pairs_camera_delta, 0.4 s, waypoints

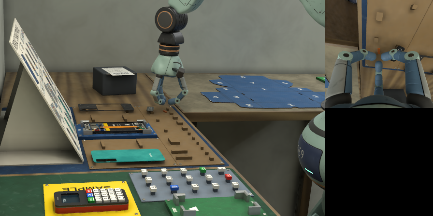R 8 -12 1608, -7 96 27, -99 -10 10, 14, tips 0 -16 132, 13 7 132, -13 7 132. Base. Camera 435, 6 -96 -26

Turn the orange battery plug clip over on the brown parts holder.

position x=+0 y=+7 z=+2 grip=+1 thumb thumb_x=+0 thumb_y=+0 thumb_z=+0 index index_x=+1 index_y=+0 index_z=+1 middle middle_x=-1 middle_y=+1 middle_z=+1 | base forward=+0 left=+1 turn_left=+0.0
